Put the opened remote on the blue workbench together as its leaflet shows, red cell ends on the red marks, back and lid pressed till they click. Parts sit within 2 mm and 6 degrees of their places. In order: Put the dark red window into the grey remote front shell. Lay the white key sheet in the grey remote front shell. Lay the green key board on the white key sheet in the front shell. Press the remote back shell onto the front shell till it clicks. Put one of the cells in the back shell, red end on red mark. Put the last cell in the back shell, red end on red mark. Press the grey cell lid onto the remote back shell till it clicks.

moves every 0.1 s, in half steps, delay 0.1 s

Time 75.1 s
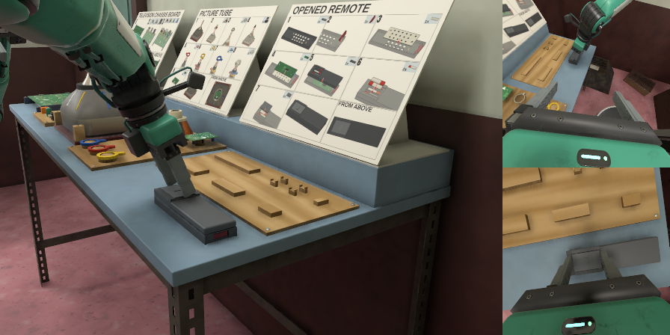C517 R468564429530593520556500417055e452486329 L400515469559558444429504430110e323551544

R497514499
R497514499
hold
R497510499
R497506499
R497498499
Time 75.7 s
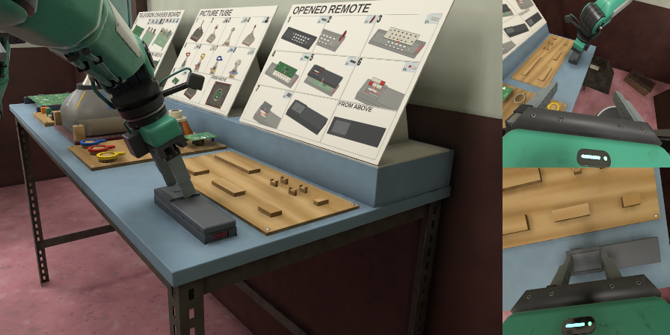C517 R468565429531593520556500417055e452487329 L400515469559558444429504430110e323551544

R497492499
R497488499
R498486501
R498490501
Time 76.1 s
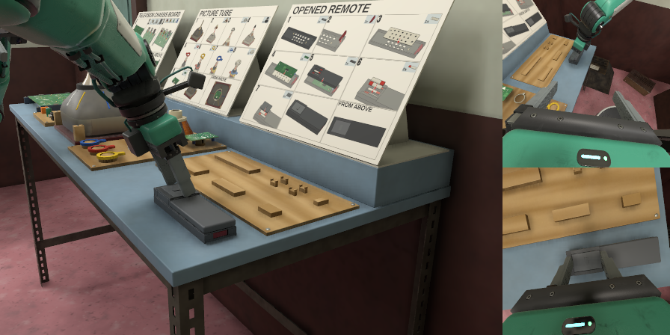C517 R468564429530593520556500417055e452486329 L400515470559558444429504430110e323551544

hold
hold
R499500498
hold
